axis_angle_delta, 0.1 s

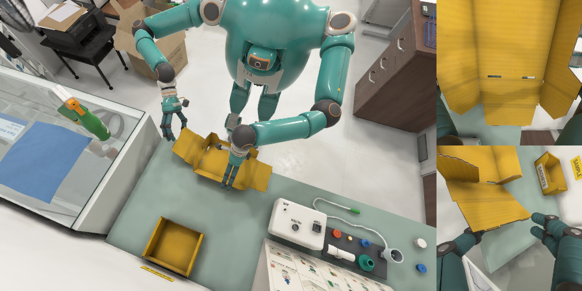R 513 -235 937, 67 38 -64, 74 -25 63, 66, tips 0 -42 145, 12 41 146, -12 41 146. L 545 16 894, -2 -4 -100, -100 7 1, 126, tips 0 102 125, 12 -103 129, -12 -102 129. Base. Camera 847 41 1651, -42 -13 -90, -31 95 1

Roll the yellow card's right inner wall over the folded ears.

right position: 0.0 0.0 0.0; gripper: 6.7; thumb: 0.0 0.0 0.0; index: 0.0 0.0 0.0; middle: 0.0 0.0 0.0
left position: 0.0 0.0 0.0; thumb: 0.0 0.0 0.0; index: 0.0 0.5 0.3; middle: 0.0 0.1 0.0
